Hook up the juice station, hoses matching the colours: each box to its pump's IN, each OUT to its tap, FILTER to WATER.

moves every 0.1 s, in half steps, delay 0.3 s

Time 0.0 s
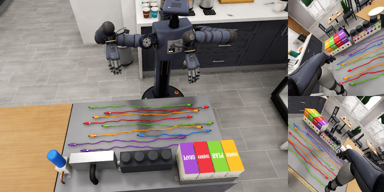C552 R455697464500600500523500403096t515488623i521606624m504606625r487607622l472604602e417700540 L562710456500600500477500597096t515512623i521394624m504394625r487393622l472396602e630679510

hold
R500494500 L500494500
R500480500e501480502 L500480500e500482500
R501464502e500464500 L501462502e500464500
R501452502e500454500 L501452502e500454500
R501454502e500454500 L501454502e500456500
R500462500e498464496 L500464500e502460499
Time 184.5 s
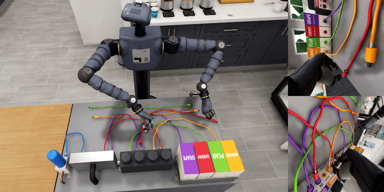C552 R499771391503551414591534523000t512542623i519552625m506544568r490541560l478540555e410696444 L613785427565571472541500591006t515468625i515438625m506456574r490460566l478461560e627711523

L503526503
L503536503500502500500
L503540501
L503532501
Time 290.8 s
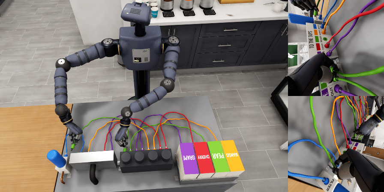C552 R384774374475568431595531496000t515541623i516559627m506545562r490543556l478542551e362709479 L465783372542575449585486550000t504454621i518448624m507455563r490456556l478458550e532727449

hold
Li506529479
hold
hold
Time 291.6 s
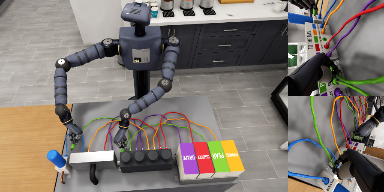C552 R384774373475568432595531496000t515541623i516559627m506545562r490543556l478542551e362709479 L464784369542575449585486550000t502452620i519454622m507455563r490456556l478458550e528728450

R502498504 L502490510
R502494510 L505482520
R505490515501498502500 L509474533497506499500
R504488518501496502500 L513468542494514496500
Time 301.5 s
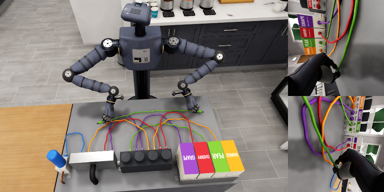C552 R423785420431567471546509412000t513544622i516560627m507545561r490544554l478543550e369725472 L591793445570570491516497599000t515460624i517442626m507456565r491460558l479460552e624720508

L500498500502500499500
hold
hold
R500490500503502505500 L499480498508500488500
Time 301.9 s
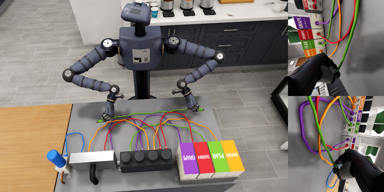C552 R423781420429564471546512412000t513543622i516560627m506545562r490544555l478543550e370724471 L591788445575566496517487598000t515460624i516442626m507455563r490458556l478458551e624719506

R501482497507500510500t505520491i505469486r500499500l500499501 L496458495518504476500t503476489i505528487r500499500e490492463
R500474491511496515500t505519492i505470487e511478482 L488444488522510477500t503475489i505529487e490482459
R498472486513492518500t504518493 L483442477522514481500t503478491i505526489
R496472473510484517500t505517493i505471488 L476454454514524487500i504525489
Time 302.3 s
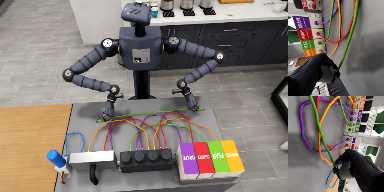C552 R423780420428563472546514412000t513543622i516560627m506545562r490544555l478543550e370724470 L591786445577564497516485598000t515460624i516442626m507455563r490458556l478458551e623719505

R495476460508478512500t505517493 L472470434506532493500
R491480451506476508500 L466480421499536498500t503476490i505527488
R489486448505474506500t505519492i506470487 L461484416498536501500t503472487i506531485
R489490448504474505500t505523489i506466484 L458488418498538501500t504468484i507534482
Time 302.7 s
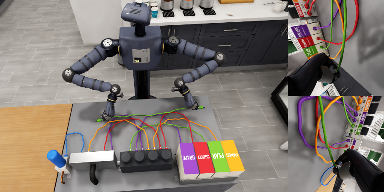C552 R423775417422557472549526417000t512543623i515560627m507545562r490543556l478542551e372719467 L588775439585552496524469592000t515461624i516443626m507455562r490458556l478458551e621716497

R488492450504472505500t505519492i506471487 L453492422498538501500t505464481i508538478e487488471
R487494453502470504500t505523489i506467484 L447494428496538502500t506461478i509541475
R482496456502470504500t506527487i507463481 L440496433497538503500t507458474i510544471
R478500457502468504500t507530484i509459478e480484524 L430498440497536503500
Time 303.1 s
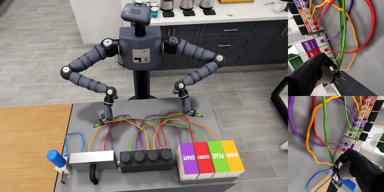C552 R421771405426554460562532428000t512543623i515560627m507545562r490543556l478542551e370715469 L580771421582552474547468583000t515461624i516443626m507455562r490458556l478458551e618715491

R477500460502466504500t507534481i509456474 L420500447497536503500i510544471
R477502464502466504500t508537477i510453470 L412502457497536503500
R474502468501466502500 L408504463499536503500
R473502475501466502500t507531483i509458476 L406502468499536503500
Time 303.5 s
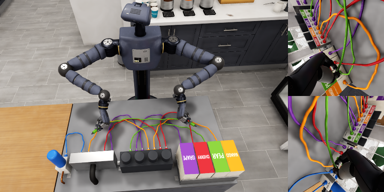C552 R418770395434552446575536444000t513543623i516560627m507545562r490543556l478542551e366713473 L567770405571552452567470568000t515460624i516443626m507455562r490458556l478458551e614713484

R471502480503466501500t506523489i507465483m500501499r499501499l500501499 L405502476497536503500t506462478i509541475e467502462
R470500483504468500500t505516494i505472489 L403500481497534503500t505463479i508540476r500499499e465498461
R469500486504470498500 L401500482499532503500t505467483i508537480e462498460
R471500489505472497500t505517493l501500501 L402500484500530504500t504470486i507533483e455500459
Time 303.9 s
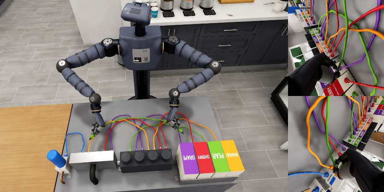C552 R413771387449552431585538465000t513544622i516560627m507545563r490543556l478542551e362710479 L547771396555552435583472548000t515460624i516443626m507455562r490458556l478458551e607714475

R470500492506472499500m500499501r500500501 L401502486500530504500t503478491i505526489m500500499e456500463
R471496494509474500500 L401500486499532503500t503477490i505526488e452498463
R472496496509476500500e499486503 L402500488499532503500t503479492i505524490e447496463
R472496497510478498500e499494503 L402500488500530504500m500500501
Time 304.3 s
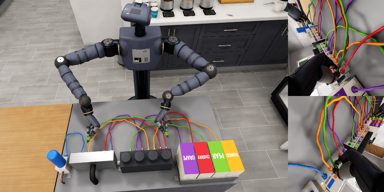C552 R407771384465554424591538486000t513542623i515559627m507546562r489544555l477543550e360707483 L525771391537553424593474527000t515460624i516443626m507455562r490457555l478458551e598714466

R471496500510480498500 L402500488501530506500t503476490i505526488
R472498502510480498500 L401500486501528506500t503478491i505524490
R473498504510484498500 L401502486503524505500t503474489i505528487
R475494503511492495500 L403502485511512506500t503476490i505526488
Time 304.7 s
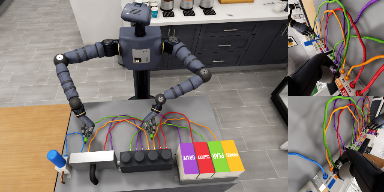C552 R401771382479559422592538504000t513542623i515559627m507545562r489544556l478542551e359704484 L503771388518553417597476506000t515461625i516443626m507455562r490457555l478458551e587714458

R477494502510498493500 L407504484519498507500t504472487i506530485
R481494498508504494500 L419504482523488507500t504468484i507534482
R485496496506510493500 L437508483528480507500t505464481i508538478
R490498489505512491500 L450512477527478512500t506461478i509541475e427492490
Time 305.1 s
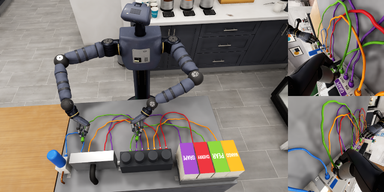C552 R395770383488565425592535516000t513542623i515559627m507545562r489544556l478542551e359706485 L481772385502557418598481489000t515461625i516443626m507455563r490457555l478458551e572712450

R492502482506510489500 L459522473525480515500t506462479i509540476e438508495
R494510472505508487500 L471530467518484520500t504469484i507534482m500500499
R497520466505504487500 L484536461512490521500t505465481i508538478
R500524467504502489500 L497532464506494517500t504469484i507534482
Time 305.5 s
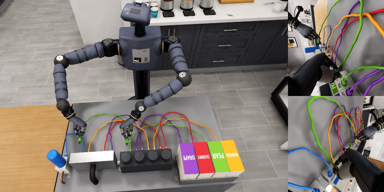C552 R392770382488569429595529513000t513542623i515559627m507545562r489544556l478542551e359706484 L467774381508571430599488499000t515461624i516443626m507455563r490457555l478458551e554709446

R501518473500502491500 L502524475501498513500t503475489i505527487
R500510487 L503512488499500507500t502479492i504524490
L501502497
R499498503500500500500
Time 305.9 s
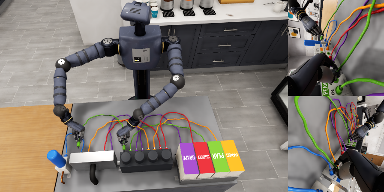C552 R391774375492573432598520510000t513542623i515559627m507545562r489544556l478542551e363709478 L462781374503579439600501507000t515461624i516443626m507455562r490457555l478458551e546716446

hold
hold
hold
hold
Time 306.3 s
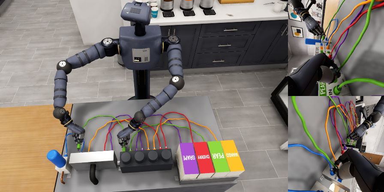C552 R391775374494573432598517510000t513542623i515559627m507545562r489544556l478542551e364711476 L462783372501579438600505507000t516461625i518443627m507455562r490457555l478458551e546718447

R503498501
hold
R500498500
hold
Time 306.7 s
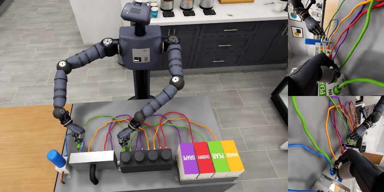C552 R391775374494573432598517510000t513542623i515559627m507545562r489544556l478542551e364711476 L462783372501579438600504507000t516461625i518443627m507455562r490457555l478458551e546718447

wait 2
L504498498
L506496495
L507496492
L504500494
L501500493
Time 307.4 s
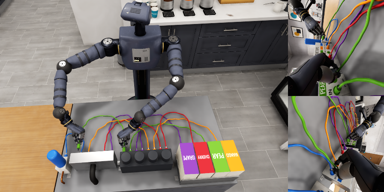C552 R391775374494573432598517510000t513542623i515559627m507545562r489544556l478542551e364711476 L462783372501579438600504507000t516461625i518443627m507455562r490457555l478458551e546718447

L498500492
L499500489
L500500491
L500500491
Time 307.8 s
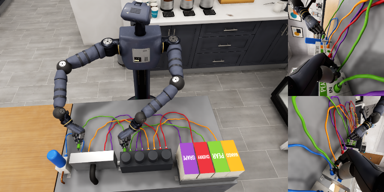C552 R391775374494573432598517510000t513542623i515559627m507545562r489544556l478542551e364711476 L463783370501579438600504507000t516461625i518443627m507455562r490457555l478458551e546719447

L500502491t502474488i503529486m500500501
L500502491t503470485i505533483
Lt504466483i506537480
Lt504462479i507540476
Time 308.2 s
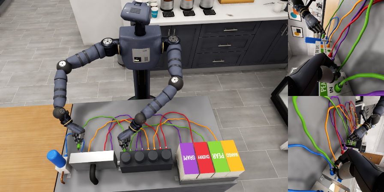C552 R391775374494573432598517510000t513542623i515559627m507545562r489544556l478542551e364711476 L463783369501579438600504507000t516461625i518443627m507455562r490457555l478458551e544720447

Lt506459476i509543473
Lt507457474i510544471
L506502484t506458474
L507502477
L510504469
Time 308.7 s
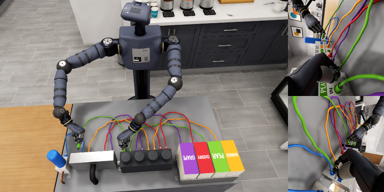C552 R391774374494573432598517510000t513542623i515559627m507545562r489544556l478542551e364711476 L463783369501579439600504506000t515461624i516443626m507455563r490457555l478458551e544721447

L515502460
L519504456
L524506452
L522506452
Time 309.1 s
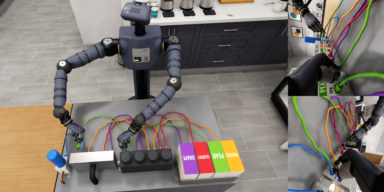C552 R391774374494573432598517510000t513542623i515559627m507545562r489544556l478542551e364711476 L463783367500579439600505506000t517459624i516442627m507455563r490457555l478458551e542723447

hold
hold
L527506452
L530504451
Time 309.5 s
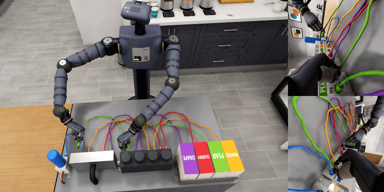C552 R391773376494573431598517509000t513542623i515559627m507545562r489544556l478542551e364711476 L463783366499580440600505504000t520458624i517441627m507455563r490457555l478458551e539726448

L530504451
L529504449
hold
R503508488
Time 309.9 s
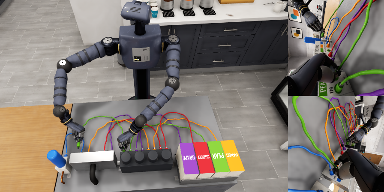C552 R391774376494573432598517509000t513542623i515559627m507545562r489544556l478542551e364711476 L463783366498580440600505504000t520458623i517441627m507455563r490457555l478458551e540726448

L529506449
hold
hold
L534504449
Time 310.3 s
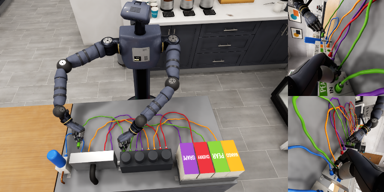C552 R391773375494573432598517509000t513542623i515559627m507545562r489544556l478542551e364711476 L463783366498580440600505503000t520457623i517441627m507455563r490457555l478458551e540726448

L537502447
L538502445
hold
hold
hold
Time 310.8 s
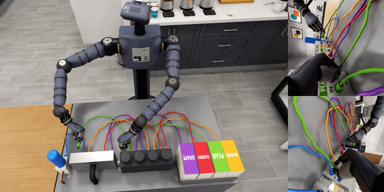C552 R391774375494573432598517509000t513542623i515559627m507545562r489544556l478542551e364711476 L463783366498580440600505503000t520456623i517439627m507455563r490457555l478458551e540726448

L522504466
L511502482
L504502494
L500500500
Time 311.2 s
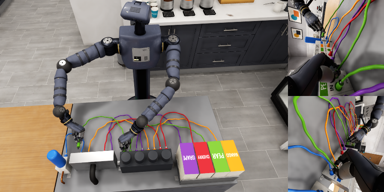C552 R391774375494573432598517509000t513542623i515559627m507545562r489544556l478542551e364711476 L464783365498580440600505503000t519456623i518439627m507455563r490457555l478458551e541726448

L500498500
R499500503 L500498500
hold
R498498501 L499498498
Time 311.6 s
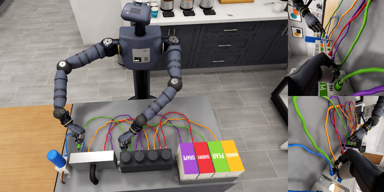C552 R392775373494573432598517510000t513542623i515559627m507545562r489544556l478542551e364711476 L464783366500579439600504506000t516456623i516439627m507455563r490457555l478458551e543723447

R500498500
hold
R503500501 L500498500
R512500501502496499500 L502498499
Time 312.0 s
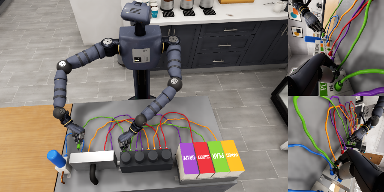C552 R391775374494573432598517510000t513542623i515559627m507545562r489544556l478542551e364711476 L464783366500579438600504506000t516456623i516439627m507455563r490457555l478458551e543723447

R523498503501490497500
R537496505500486496500
R549498506501486493500
R562500505504488489500
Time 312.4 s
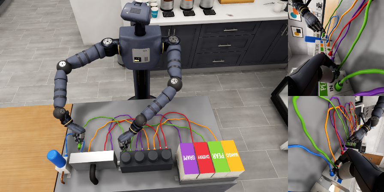C552 R393775374496574432598517512000t513542623i515559627m507545562r489544556l478542551e364711476 L464783366500579438600504506000t516456623i516439627m507455563r490457555l478458551e543723447

R571508500506490489500e518506476
R571518491508500490500e523506469
R568526484510512489500e525516469
R550530479508518490500e522526477
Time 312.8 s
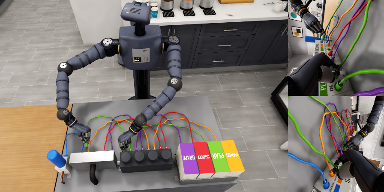C552 R404775375506575434597511521000t513541623i515559627m507545562r489544556l478542551e366712474 L464783366500579438600504506000t516456623i516439627m507455563r490457555l478458551e543723447

R530530479506520493500
R514524483502516495500
R508516488501510497500
R503508492
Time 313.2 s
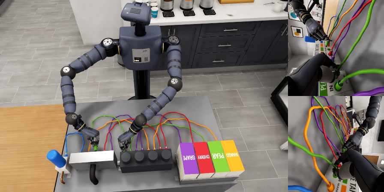C552 R417781371507578438599502513000t513541623i515559627m507545562r489544556l478542551e371715468 L464783366500579438600504506000t516456623i516439627m507455563r490457555l478458551e543723447

R502504499500502500500
hold
hold
R495504498
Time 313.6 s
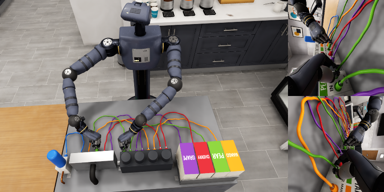C552 R418784369504579439600500507000t513541623i516558627m507545562r489544556l478542551e373718466 L464783366500579438600504506000t516456623i516439627m507455563r490457555l478458551e543723447

R491508495
R495506494e505516497
R500500496e504514498
R500500496
